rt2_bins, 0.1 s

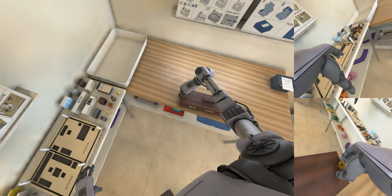R 378 -468 894, 2 -1 -100, 10 100 -1, 34, tips 15 22 124, 23 71 125, 5 72 126, -11 40 66, -27 38 60. L 224 271 1000, 12 0 -99, -99 0 -12, 96, tips 15 12 123, 26 -105 124, 5 -106 125, -16 -106 122, -40 -102 103. Base. Head -31 68. Camera 209 -30 1731, 33 -20 -92, -52 -85 0

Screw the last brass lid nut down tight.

0 128 128 128 127 128 170 164 128 128 128 128 128 128 128 128 128 128 128 128 128 128 128 128 128 128 128 128 128 0 128 128 128 128 128 128 128 128 128 128 128 128 128 128 128 128 128 128 128 128
